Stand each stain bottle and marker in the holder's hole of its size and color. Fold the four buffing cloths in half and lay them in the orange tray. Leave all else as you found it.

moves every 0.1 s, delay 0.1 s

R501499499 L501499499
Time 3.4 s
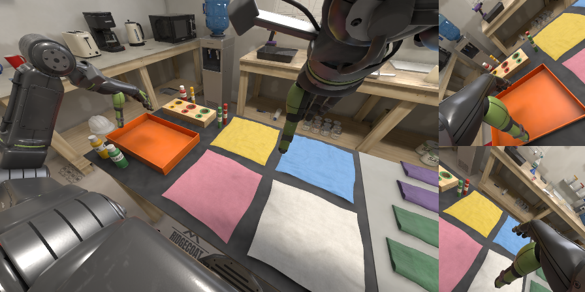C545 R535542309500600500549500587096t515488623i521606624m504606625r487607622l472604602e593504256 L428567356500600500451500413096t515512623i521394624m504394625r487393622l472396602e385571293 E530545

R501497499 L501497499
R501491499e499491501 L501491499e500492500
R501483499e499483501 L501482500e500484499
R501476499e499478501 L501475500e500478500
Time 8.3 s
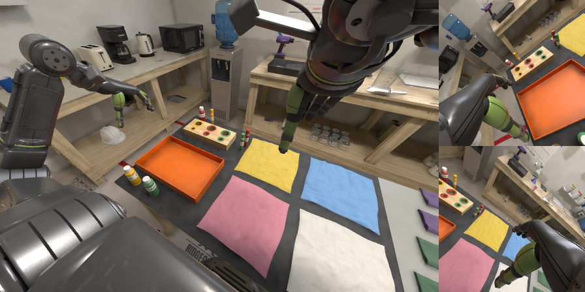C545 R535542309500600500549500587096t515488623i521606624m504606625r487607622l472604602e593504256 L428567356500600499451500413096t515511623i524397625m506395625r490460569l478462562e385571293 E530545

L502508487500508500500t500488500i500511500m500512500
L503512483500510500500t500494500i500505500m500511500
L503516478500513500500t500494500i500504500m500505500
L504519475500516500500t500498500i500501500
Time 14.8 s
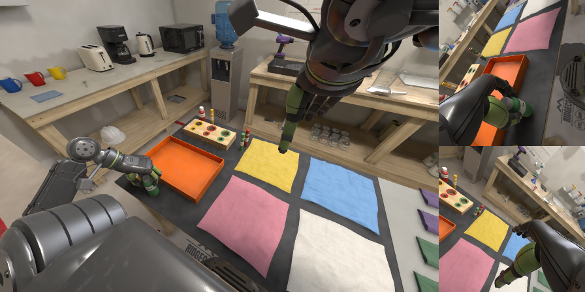C545 R535542309500600500549500587096t515488623i521606624m504606625r487607622l472604602e593504256 L433617322500600500404500473029t515477624i524434625m506432626r490459558l479460552e393601254 E530545

L504468503500499500500t501486497i499507498m500508497r499499499
L509463509500497500500t501485497l500499499
L517468517500494500500r499499499
L525480525500490500500r500498499
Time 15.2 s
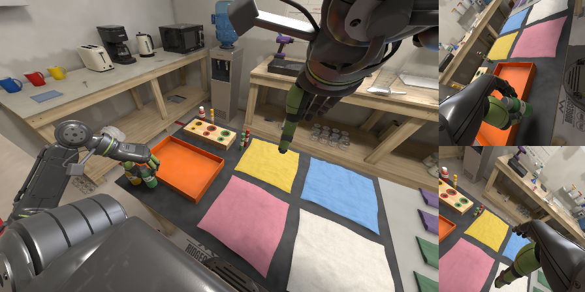C545 R535542309500600500549500587096t515488623i521606624m504606625r487607622l472604602e593504256 L436604325500600500405500470028t515477624i524434625m506433625r490458556l478458551e390596262 E530545

L530490531500487500500
L532495533500487500500
L532497533500487500500
L531498533501486500500e496472533
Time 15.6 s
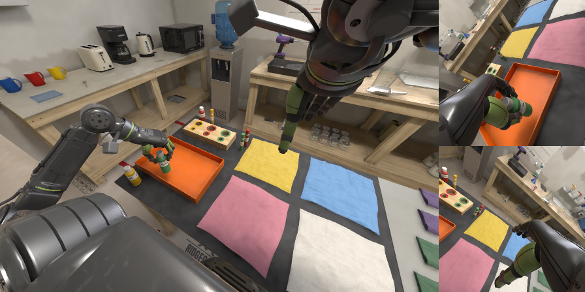C545 R535542309500600500549500587096t515488623i521606624m504606625r487607622l472604602e593504256 L448600338500600499412499453028t516477625i524434625m506433625r490457556l478458551e387589277 E530545

L532498533501486499500e497466534
L532498533501487499500
L532498533501487500500
L531498532501487500500
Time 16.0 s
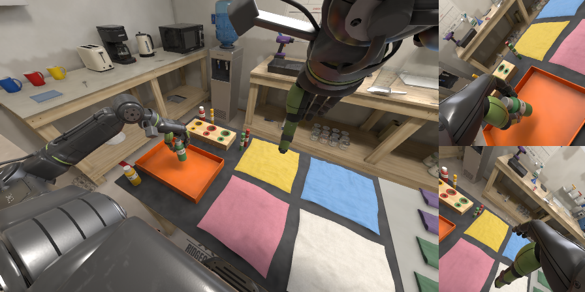C545 R535542309500600500549500587096t515488623i521606624m504606625r487607622l472604602e593504256 L461600353500600499423499437028t516477625i524434625m506433625r490457556l478458551e385573292 E530545

L529497532501486499500
L529497532501486499500e527417534
L530498531501487500500e539434534
L532498531501488500500
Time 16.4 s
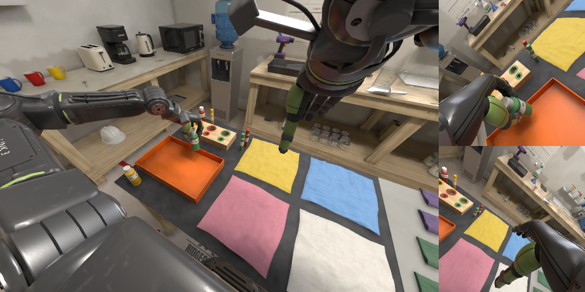C545 R535542309500600500549500587096t515488623i521606624m504606625r487607622l472604602e593504256 L474599368500600499437499423028t516477625i524434625m506433625r490457556l478458551e392539308 E530545

L532497533501487499500
L532497533501487499500
L533498533501487499500
L532498533501487500500
